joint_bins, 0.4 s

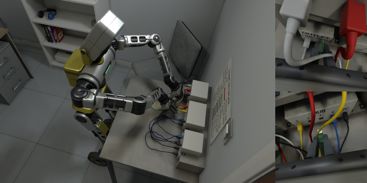R joints 83 -9 -124 69 -133 58 -75, 541 73 58, 65 0 -76, 0 -100 0, 14. L joints 82 36 -121 84 -148 39 -89, 592 215 44, 65 0 -76, 1 -100 0, 14. Torso joints 424. Base. Camera 493 -754 1285, -16 59 -79, 96 28 1

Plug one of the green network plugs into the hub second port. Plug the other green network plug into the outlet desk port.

128 128 128 128 128 128 128 0 128 126 128 124 131 126 126 0 128 128 128 128
